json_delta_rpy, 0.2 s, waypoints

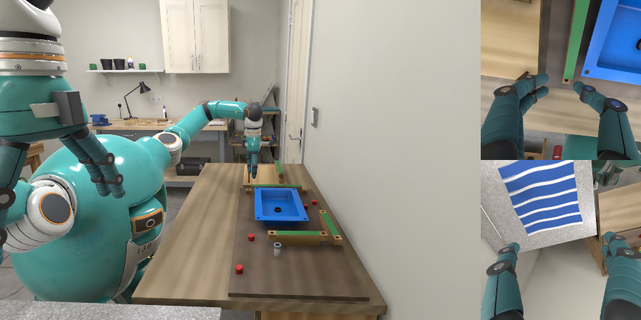R 300 -366 311, 0 0 -100, 0 100 0, 126, tips 0 -75 146, 12 74 147, -12 74 147. L 364 378 100, 1 1 -100, 31 -95 -1, 38, tips 0 28 145, 12 -27 146, -12 -27 146. Base. Camera 557 -568 454, -24 92 -30, 97 25 0

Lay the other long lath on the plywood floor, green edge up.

{"right": {"position": {"x": 0.1, "y": 0.1, "z": 0.0}}, "left": {"position": {"x": -3.3, "y": -13.1, "z": -7.2}, "rotation": {"roll": -0.3, "pitch": 0.2, "yaw": -4.3}, "grip": 0.29, "thumb": {"thumb_x": 0.0, "thumb_y": 0.1, "thumb_z": -0.1}, "index": {"index_x": 0.0, "index_y": -0.1, "index_z": -0.1}, "middle": {"middle_x": 0.0, "middle_y": 0.5, "middle_z": -0.1}}, "base": {"forward": -0.1, "left": -0.4, "turn_left": 0.0}}
